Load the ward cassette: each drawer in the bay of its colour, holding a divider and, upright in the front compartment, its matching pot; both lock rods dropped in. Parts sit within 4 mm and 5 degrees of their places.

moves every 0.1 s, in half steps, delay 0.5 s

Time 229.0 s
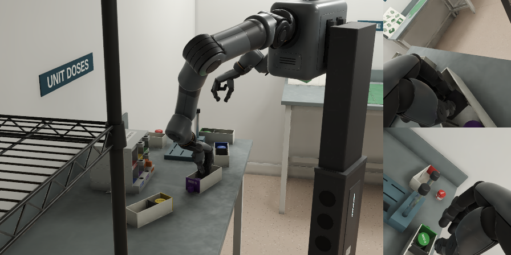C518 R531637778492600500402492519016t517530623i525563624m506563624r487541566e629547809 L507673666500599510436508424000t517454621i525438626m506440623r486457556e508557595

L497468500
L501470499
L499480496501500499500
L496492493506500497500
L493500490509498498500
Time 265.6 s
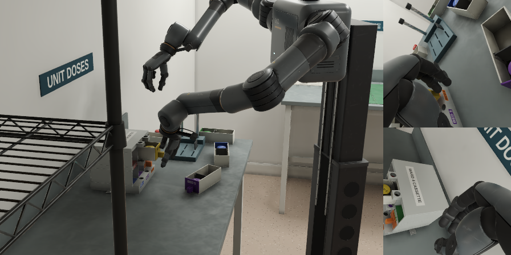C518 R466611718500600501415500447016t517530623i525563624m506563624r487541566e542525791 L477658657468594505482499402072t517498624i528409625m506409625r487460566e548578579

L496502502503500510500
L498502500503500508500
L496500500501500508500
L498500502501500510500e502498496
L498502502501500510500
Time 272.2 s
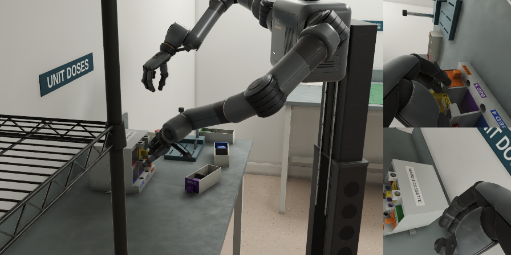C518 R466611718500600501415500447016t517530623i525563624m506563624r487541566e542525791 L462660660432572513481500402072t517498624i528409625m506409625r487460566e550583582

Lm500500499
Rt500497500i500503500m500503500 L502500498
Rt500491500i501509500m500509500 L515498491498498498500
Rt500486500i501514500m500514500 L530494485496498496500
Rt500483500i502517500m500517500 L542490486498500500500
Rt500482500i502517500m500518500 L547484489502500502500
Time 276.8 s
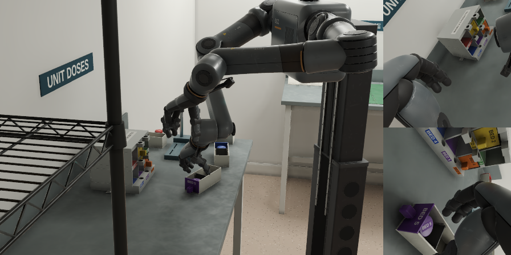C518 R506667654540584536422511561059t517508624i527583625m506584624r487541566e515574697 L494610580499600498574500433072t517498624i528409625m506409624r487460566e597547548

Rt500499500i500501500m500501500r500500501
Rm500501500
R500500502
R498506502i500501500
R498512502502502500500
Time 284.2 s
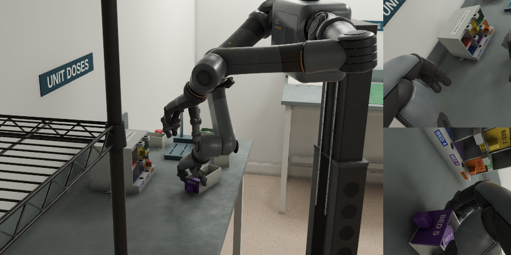C518 R502678657528586542417500556055t517510624i527581625m506582625r487541567e522583696 L494610580499600498574500433072t517498624i528409625m506409624r487460566e597547548

R500470502t501525496r500500497
R500464502500496500500r500500497
R500468500500492498500
R502476500502484498500t502525496r500501497
R502480500502476500500
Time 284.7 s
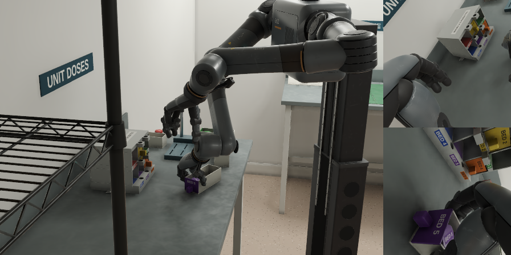C518 R502678657528586542417500556052t517512624i527581625m506581625r487541563e522583696 L494610580499600498574500433072t517498624i528409625m506409624r487460566e597547548

R502480498502468500500
R502478500502464498500r500501499
R502478500502462498500e479468510
R500478502502462500500
R500478500502462500500
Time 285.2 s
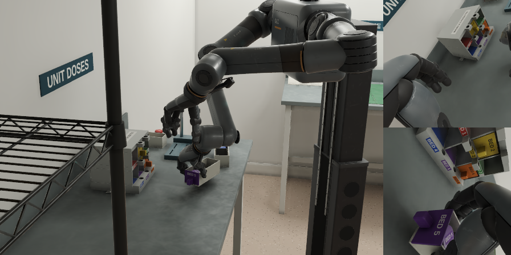C518 R502671657526586544414500551052t516512624i527580625m506581625r487541559e517580700 L494610580499600498574500433072t517498624i528409625m506409624r487460566e597547548

R502478500502462498500e484480519
R502478500502462498500
R500476502502462500500
R500478504502464500500
R500478502500462500500
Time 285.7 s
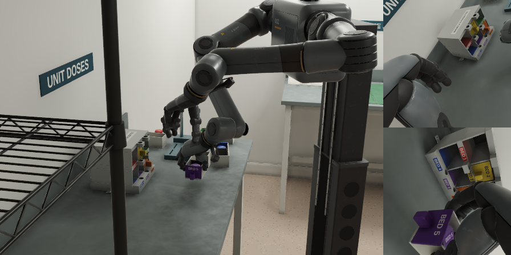C518 R502666657512586550403500524052t516512624i527580625m506581625r487542557e512573703 L494610580499600498574500433072t517498624i528409625m506409624r487460566e597547548

R498478502502462500500
R498478502502462500500e485458513
R498478504502462498500e487458511
R495478506502464500500e486454517
R493480505500464500500
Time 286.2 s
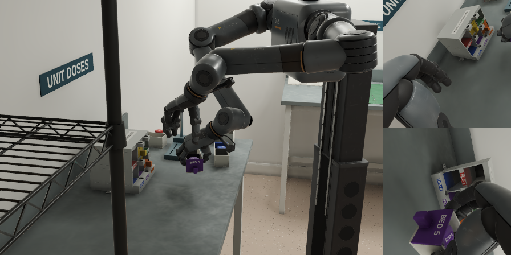C518 R502659657492585553401500485052t516512624i527580625m506581625r486542557e508566707 L494610580499600498574500433072t517498624i528409625m506409624r487460566e597547548

R493482505500462500500
R489482507502462500500
R487484509502462500500
R485488511502462500500e494462523
R483494510502462500500t503525496e494478538
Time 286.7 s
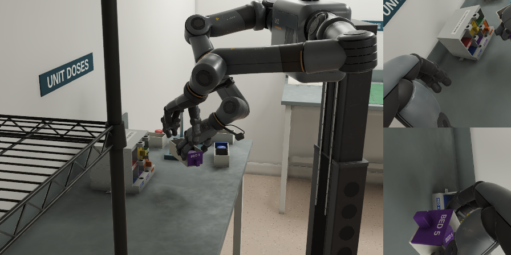C518 R500653658474584548413500451052t516512624i527580625m506581625r486542557e504555711 L494610580499600498574500433072t517498624i528409625m506409624r487460566e597547548

R485500511500464500500e495502556
R487508511500464500500e498516562
R491514509500468500500e501522554
R495516506500476502500e502522540
R500528502500486500500e505540535
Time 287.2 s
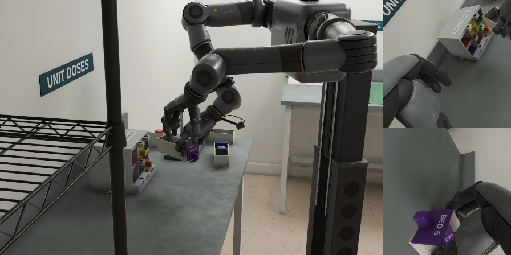C518 R497649660458583536436501424052t516512624i527580625m506581625r486542557e501544718 L494610580499600498574500433072t517498624i528409625m506409624r487460566e597547548

R498542498500494500500e511566533
R498558498e517584530
R500566502
R502562502
R502550500
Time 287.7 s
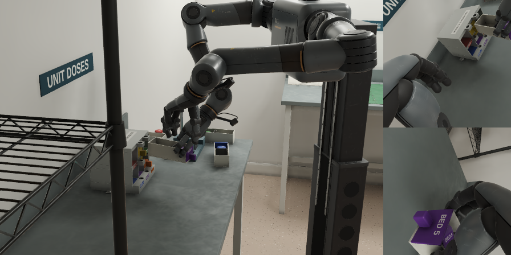C518 R494652661449583523461501408052t517512624i527580625m506581625r486542557e501547732 L494610580499600498574499433072t517498624i528409625m506409624r487460566e597547548

R500532500
R500514500
R500502500
hold
hold
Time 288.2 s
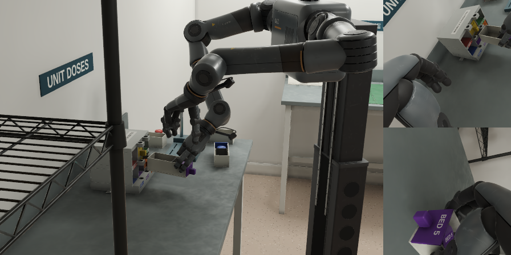C518 R493666661449583521464502407052t517512624i527580625m506581625r486542557e505564737 L494610580499600498574499433072t517498624i528409625m506409624r487460566e597547548

R498504500500498504500
R494510497501498510500
R494514497503498510500
R494512499503498508500e508522497
R490510501501500506500e509520507
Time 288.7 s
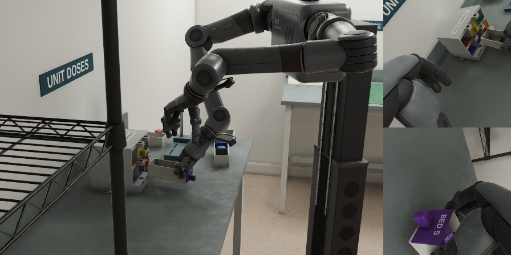C518 R493671661449583521464501407052t517512624i527580625m506581625r486542557e506568736 L494610580499600498574500433072t517498624i528409625m506409624r487460566e597547548

R489508505e507516511
R487500505498500498500
R489492505497500494500
R487486505497500494500
R487486507497500492500
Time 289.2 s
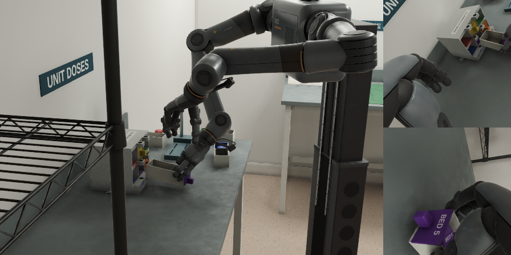C518 R492673661443579521465500406052t517512624i527580625m506581625r486542557e507571735 L494610580499600498574500433072t517498624i528409625m506409624r487460566e597547548

R487486507497500492500
R487488505497500494500
R485494505498500496500
R483496504
hold
